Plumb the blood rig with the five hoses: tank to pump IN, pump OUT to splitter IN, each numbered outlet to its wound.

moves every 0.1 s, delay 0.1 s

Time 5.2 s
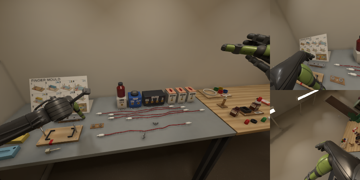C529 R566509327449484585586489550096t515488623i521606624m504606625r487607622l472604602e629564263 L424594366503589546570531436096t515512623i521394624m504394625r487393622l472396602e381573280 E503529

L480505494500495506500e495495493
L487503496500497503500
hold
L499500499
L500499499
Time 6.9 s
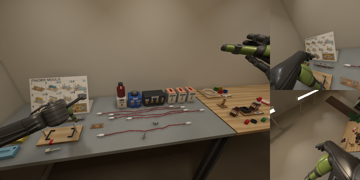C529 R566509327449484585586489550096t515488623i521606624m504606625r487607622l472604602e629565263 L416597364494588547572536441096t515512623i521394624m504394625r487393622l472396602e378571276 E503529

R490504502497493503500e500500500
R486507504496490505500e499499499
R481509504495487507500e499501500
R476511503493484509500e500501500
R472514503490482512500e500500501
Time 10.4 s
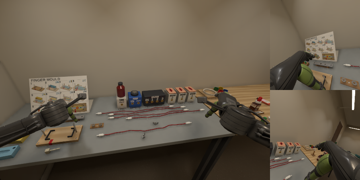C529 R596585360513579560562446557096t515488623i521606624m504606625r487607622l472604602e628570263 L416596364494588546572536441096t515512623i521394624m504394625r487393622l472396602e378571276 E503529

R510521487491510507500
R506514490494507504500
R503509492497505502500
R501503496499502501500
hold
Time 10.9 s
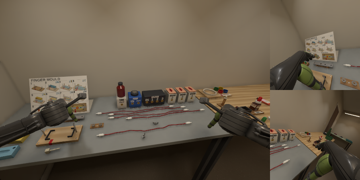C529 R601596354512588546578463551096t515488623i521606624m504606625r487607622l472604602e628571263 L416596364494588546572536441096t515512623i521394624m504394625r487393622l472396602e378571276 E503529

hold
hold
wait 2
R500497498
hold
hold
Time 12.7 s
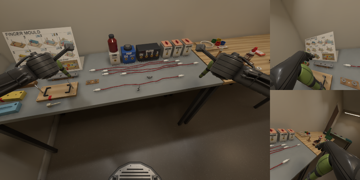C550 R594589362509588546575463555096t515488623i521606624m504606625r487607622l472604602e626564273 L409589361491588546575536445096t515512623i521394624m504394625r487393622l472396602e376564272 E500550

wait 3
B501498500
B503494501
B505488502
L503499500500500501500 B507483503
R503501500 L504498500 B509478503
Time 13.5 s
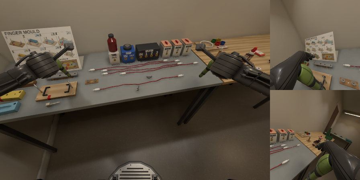C550 R594589362509588546575463555096t515488623i521606624m504606625r487607622l472604602e628564274 L409589362491588546575536445096t515512623i521394624m504394625r487393622l472396602e378564273 E500550

B512473504
B514468505
B515464506
B517460506
B519456506
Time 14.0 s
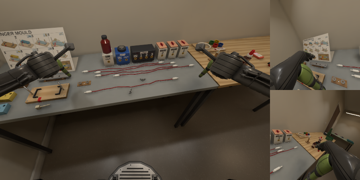C550 R594589362509588546575463555096t515488623i521606624m504606625r487607622l472604602e626564273 L409589362491588546575537445096t515512623i521394624m504394625r487393622l472396602e377564272 E500550

B521451507
B522448508
B524445509
B525442509
B526440509
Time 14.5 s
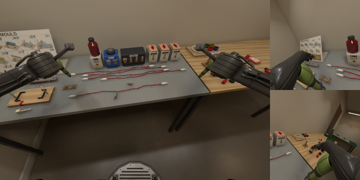C550 R593589362509588546575463555096t515488623i521606624m504606625r487607622l472604602e629564275 L409589362491588546575537445096t515512623i521394624m504394625r487393622l472396602e379564273 E500550

B527438510
B527437510
B528435510
B529434510
B529433510
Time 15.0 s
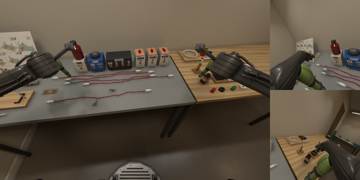C550 R593589362509588546575463555096t515488623i521606624m504606625r487607622l472604602e626564273 L409589362491588546575537445096t515512623i521394624m504394625r487393622l472396602e376564272 E500550

B529433510
B529434510
B529434511
B528434511
B527436510
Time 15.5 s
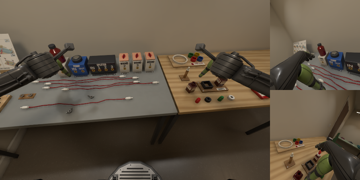C550 R593589362509588546575463555096t515488623i521606624m504606625r487607622l472604602e626564273 L409589361491588546575537445096t515512623i521394624m504394625r487393622l472396602e376564272 E500550

B526439509
B526440509
B525444509
B523446508
B521449508
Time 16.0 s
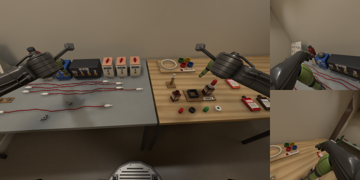C550 R593589362509588546575463555096t515488623i521606624m504606625r487607622l472604602e625564273 L408589361490588546575537445096t515512623i521394624m504394625r487393622l472396602e375564272 E500550

R499498498 B520453507
B519457507
B517461506
B514466505
B513470504
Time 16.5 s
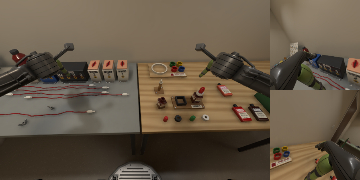C550 R593589362509588546575463555096t515488623i521606624m504606625r487607622l472604602e625564272 L408589361490588546575537445096t515512623i521394624m504394625r487393622l472396602e375564272 E500550

B511475504
B509480503
B506485502
B504490502
hold
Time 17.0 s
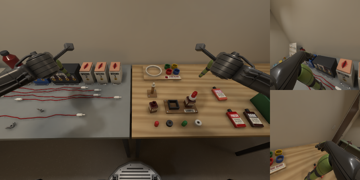C550 R593589362509588546575463555096t515488623i521606624m504606625r487607622l472604602e625564272 L408589361490588546575537445096t515512623i521394624m504394625r487393622l472396602e375564271 E500550

hold
hold
hold
hold
hold
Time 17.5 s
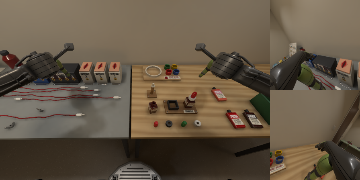C550 R593589362509588546575463555096t515488623i521606624m504606625r487607622l472604602e626564273 L409589361491588546575537445096t515512623i521394624m504394625r487393622l472396602e376564272 E500550

hold
hold
hold
L500501496499502500500t500498501i500502501m500502500r500502500l500502501
L501504493498504500500t500489501i500512501m500512500r500512500l500509505
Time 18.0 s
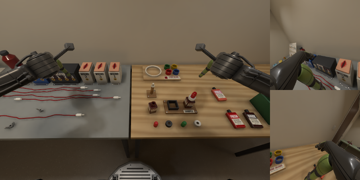C550 R593589362509588546575463555096t515488623i521606624m504606625r487607622l472604602e626564273 L409589361491588546575537445096t515512623i521394624m504394625r487393622l472396602e376564272 E500550

L502508488496507500500r500512500
L504513483495511501500t500487500i500512500m500512500r500512500
L504517477493514501500t500488500i500511500m500512500r500512500l501511503
L504519475491516500500t500487500i500512500m500512500r500512500l501511502
L505520474491516500500t500486500i500512500m500512500r500512500l500512501
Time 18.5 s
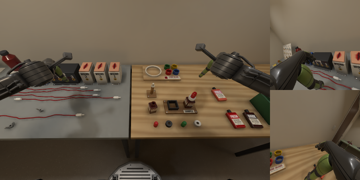C550 R593589362509588546575463555096t515488623i521606624m504606625r487607622l472604602e626564273 L410595354496592539564532430072t515497624i521410625m504409625r488409622l472407608e372562263 E500550

L505520474491516500500t500488500i500511500m500512500r500512500l500509499
L506520475491517500500t500490500i500512500m500512500r500512500l499510499
L506520475492517501500t500491500i500512500m500512500r500512500l500512500
L505521475492516501500t500491500i500506500m500505500r500505500l500506500
L505521476491516500500t500498500i500505500m500505500r500505500l500505500
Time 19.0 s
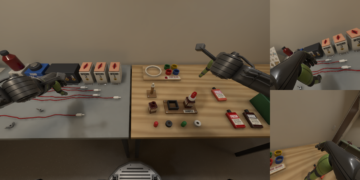C550 R593589362509588546575463555096t515488623i521606624m504606625r487607622l472604602e626564273 L414607340505597523538519409036t515479624i521429626m504428625r488428622l472426609e368558249 E500550

L505523478491517500500t500497500i500502500m500503500
L504524481492516501500t500498499i500503499m500502499
L504524483493514501500t501486497i500508498m500504499
L504521486494511500500t500496499i500502499m500501499
L502515490496507500500t501490498i500505499m500503500
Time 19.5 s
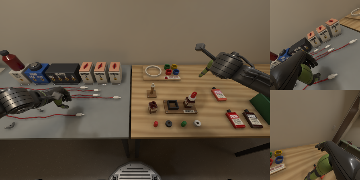C550 R593589362509588546575463555096t515488623i521606624m504606625r487607622l472604602e626564273 L416621329508600505509504400022t515472624i521436625m504433625r488433622l472431609e367556243 E500550

L501510493498503500500t499506502i500495501m500499501
L501505496499501500500i500496501
hold
hold
hold
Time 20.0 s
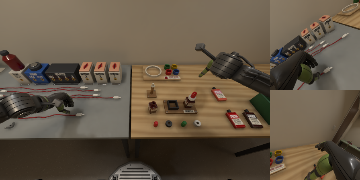C550 R593589362509588546575463555096t515488623i521606624m504606625r487607622l472604602e626564273 L417626326508600500502500400024t515473625i521434625m504434625r488433622l472431609e367556242 E500550

hold
L503503499
L505510499
L508519500
L511525501
L509525500
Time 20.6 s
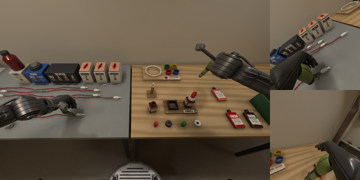C550 R593589362509588546575463555096t515488623i521606624m504606625r487607622l472604602e626564273 L420632326508600500502500400024t515473625i521434625m504434625r488433622l472431609e368559245 E500550

L506522499
L503515499
L501509499
hold
hold
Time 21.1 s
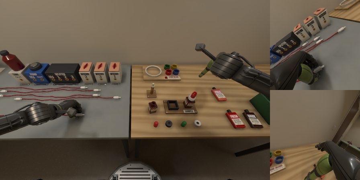C550 R593589362509588546575463555096t515488623i521606624m504606625r487607622l472604602e626564273 L422642326508600500502500400024t515473625i521434625m504434625r488433622l472431609e369564250 E500550

hold
L500500500
L500502500
L500503499m500499500
L500505498
L500499499m500497501
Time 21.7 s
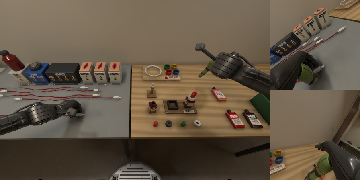C550 R593589362509588546575463555096t515488623i521606624m504606625r487607622l472604602e626564273 L422642327508600501502501400023t515473625i521434625m504435624r488433622l472431609e369564250 E500550

hold
hold
hold
hold
hold
L501499497500503500500t500494500i500504500m500504501r500505500l500505500
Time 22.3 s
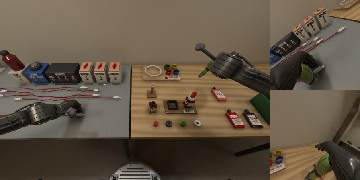C550 R593589362509588546575463555096t515488623i521606624m504606625r487607622l472604602e626564273 L422642326508600500502500400024t515473625i521434625m504434625r488433622l472431609e369564250 E500550

L502499496500505500500
L503502497500504500500t500494500i500504500m500505500r500505500l500505500
L501505498t500495500i500504500m500506500r500505500l500505500
L501505498t500495500i500504500m500505500r500505500l500505500
L500505498t500499499i500505500r500505500l501505500
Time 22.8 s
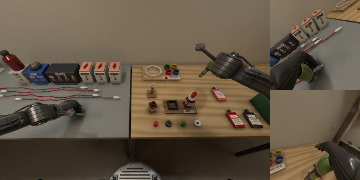C550 R593589362509588546575463555096t515488623i521606624m504606625r487607622l472604602e626564273 L422642326508600501497501400013t515467625i521439625m504439625r488440622l472438609e369564250 E500550

Lt501492498i500503499m500501500r500504500l501504500
Lt503478492i499509496m500504498
Lt505465484i499515493m500506497l500501500
Lt505464482i499517492m500508496
Li499519492m501509496
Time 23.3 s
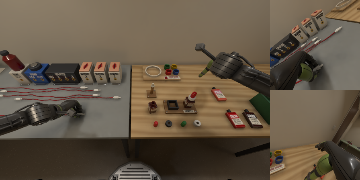C550 R593589362509588546575463555096t515488623i521606624m504606625r487607622l472604602e626564273 L422642326508600500497501400009t515464624i521439625m504440624r488444622l473442609e368564250 E500550

Lt504468484m501510497
hold
Li500520492
hold
hold
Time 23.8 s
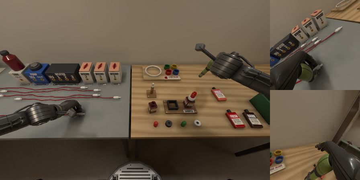C550 R593589362509588546575463555096t515488623i521606624m504606625r487607622l472604602e626564273 L422642326507600501497501400008t515463624i519439625m504440624r488444622l473442609e368564250 E500550

L500501498
L500497497
L500491495500501500500
L500485492500503500500
L500484484500505500500
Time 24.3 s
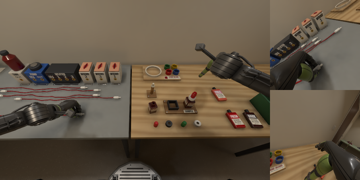C550 R593589362509588546575463555096t515488623i521606624m504606625r487607622l472604602e626564273 L423640324507600500495500400008t515463624i519439625m504440625r488444622l473442609e368563248 E500550

L501488476500508500500
L501494470500510499500
L500499467500511499500t503469485i501521492m500511495
L500503472500510500500
L501507479500507500500
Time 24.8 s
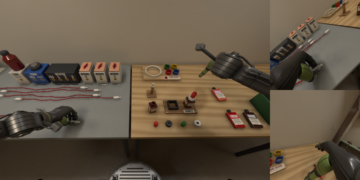C550 R593589362509588546575463555096t515488623i521606624m504606625r487607622l472604602e626564273 L423636311508600499479500402009t515463624i519439625m504440625r488444622l473442609e367554238 E500550

L500509488499504500500
L500510495
L500508498
L500505499
hold
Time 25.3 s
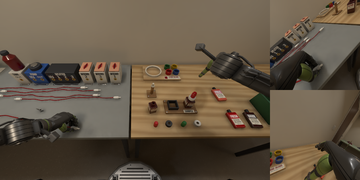C550 R593589362509588546575463555096t515488623i521606624m504606625r487607622l472604602e626564273 L423641306507600498474500404008t514463624i519439625m503440625r488444622l473442609e367553236 E500550

hold
hold
Lt501484494i501511496m501506497
Lt501500500i500501500m500501500
Lt500502500i500498500m500498500r500498500l500498500
Lt500503500i499495500m500496500r500495500l500495500
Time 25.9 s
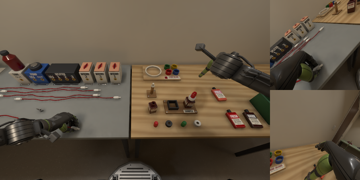C550 R593589362509588546575463555096t515488623i521606624m504606625r487607622l472604602e626564273 L423642306507600497474499404010t514464624i520439625m504439625r488444622l473442609e367553237 E500550

Lt500508500i500493500m500493500r500490500l500492500
Lt500508500m500494500r500490500l500491500
Lt500506500i501499500m500498500
Li501502500r500497500
hold
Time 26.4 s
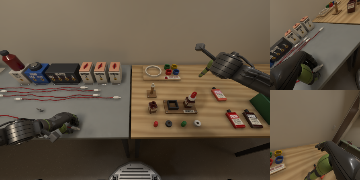C550 R593589362509588546575463555096t515488623i521606624m504606625r487607622l472604602e626564273 L423642306507600497474500404026t514473624i520431626m503432625r488434622l473432609e367553237 E500550

hold
L500495499
L501490499
L501482499
L502472500
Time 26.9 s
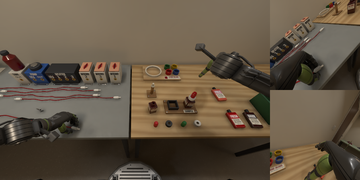C550 R593589362509588546575463555096t515488623i521606624m504606625r487607622l472604602e626564273 L423640306507600498474500404025t514473624i521434626m504433625r488433622l472432609e367553236 E500550

L506466505501499500500
L514468513500497500500
L522476521500496500500
L530484529500495500500
L534490535500495500500
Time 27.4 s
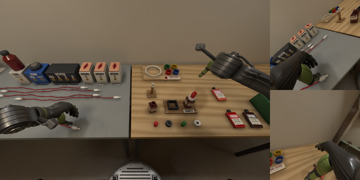C550 R593589362509588546575463555096t515488623i521606624m504606625r487607622l472604602e626564274 L428625312507600498477500403025t514473624i521434626m504433625r488433622l472432609e367553238 E500550

L537492538500495500500e513534558
L537493537500495500500e519529558
L537493536501495501500e525525557
L538493536501495501500
L538493536501495500500
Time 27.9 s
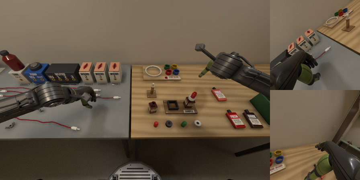C550 R593589362509588546575463555096t515488623i521606624m504606625r487607622l472604602e626564273 L448620332508600499487500401025t514473624i521434626m504433625r488433622l472432609e375570268 E500550

L536496535500494500500
L533503533500494500500
L529510528501495500500
L523516522501497500500
L515517514501498500500
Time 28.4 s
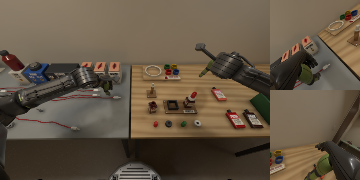C550 R593589362509588546575463555096t515488623i521606624m504606625r487607622l472604602e626564273 L467621351508600499498499400025t514473624i521434626m504433625r488433622l472432609e394579291 E500550

L508513508e510505506
L503507503501499500500
hold
L499500499
hold
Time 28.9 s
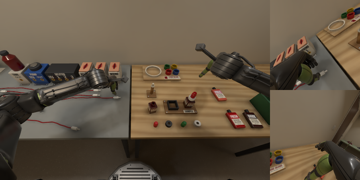C550 R593589362509588546575463555096t515488623i521606624m504606625r487607622l472604602e626564272 L472627356507600500500500400025t514473624i521434626m504433625r488433622l472432609e400582294 E500550

hold
hold
hold
L498499499
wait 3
L499504499
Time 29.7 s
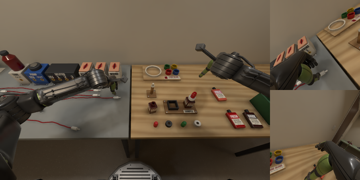C550 R593589362509588546575463555096t515488623i521606624m504606625r487607622l472604602e626564273 L472627356507600500500500400025t514473624i521434626m504433625r488433622l472432609e399582294 E500550

L498509498
L497516498500501500500
L497521498500502499500
L497522498
L498518498
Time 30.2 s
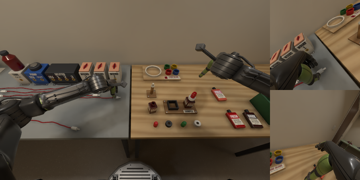C550 R593589362509588546575463555096t515488623i521606624m504606625r487607622l472604602e626564273 L471635356508600500498500400025t514473624i521434626m504433625r488433622l472432609e399585292 E500550

L499513499
L500507499
L500502499
L499500499
hold
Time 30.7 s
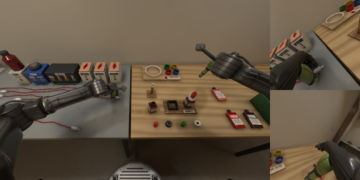C550 R593589362509588546575463555096t515488623i521606624m504606625r487607622l472604602e626564273 L471641355508600500498500400025t514473624i521434626m504433625r488433622l472432609e399588291 E500550

hold
L500500499t501496500i500506500m500505500r500505500l500505500
L500502499
L500505499500499500500t500496500i500506499m500505500r500505500l500505500
L499506499t500497501i500506500m500505500r500506500l500505500
L499506498t500497501i500506500m500504501r500505500l500505500
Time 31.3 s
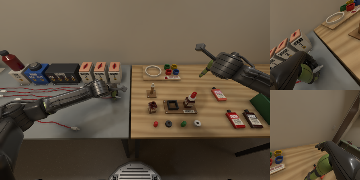C550 R593589362509588546575463555096t515488623i521606624m504606625r487607622l472604602e626564273 L471642356508600501499501400015t515469624i521440625m504439625r488438622l472437609e400588291 E500550

Lt500501500r500506500l500505500
L499506497i500500499m500504500r500506500l500505500
Lm500505500r500506500l500505500
Lr500505500l500505500
Lt501492498i500504499m501500500r500502500l500502500
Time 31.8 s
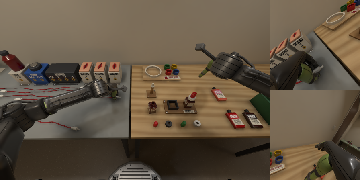C550 R593589362509588546575463555096t515488623i521606624m504606625r487607622l472604602e626564273 L471642356508600501499501400013t515471624i521442625m503444625r487447622l472445609e400588291 E500550

Lt502478493i500512496m501502498
Lt504466486i499518493m501506497
Lt504465484i499519492m500508497
hold
Lt504466484i499520491m500509496l500501500
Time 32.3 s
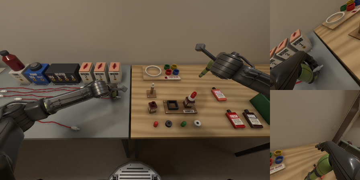C550 R593589362509588546575463555096t515488623i521606624m504606625r487607622l472604602e626564273 L471642356508600501499501400009t515466624i522443625m504443624r487448622l472446609e400588291 E500550

Li497521491m501510496r500502499
L499504497l501502500
L499499497
L499492497e498493503
L498479495t504465484i496521491m500511496l500501500
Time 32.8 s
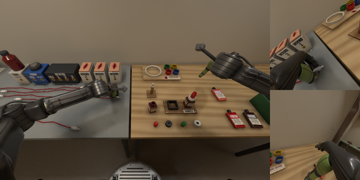C550 R593589362509588546575463555096t515488623i521606624m504606625r487607622l472604602e626564273 L471641356508600500499500400009t515467624i523443626m504443625r487448622l473448609e400588291 E500550

L497468492
L495467486499497500500
L493472481498494499500t504464483i495522491m501513495r501504499l500501500
L492480478497490498500
L490486477497487497500
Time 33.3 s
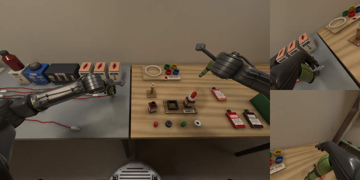C550 R593589362509588546575463555096t515488623i521606624m504606625r487607622l472604602e626564273 L469627349509600499506499400008t515466624i524443626m503442626r487447623l472449609e396582291 E500550

L491489476496484496500t504463482i496524489m501514493r500505499l500501500
L491489477495483496500
L491490477495482496500
L492491478495482496500e498498499
L493491479495483497500
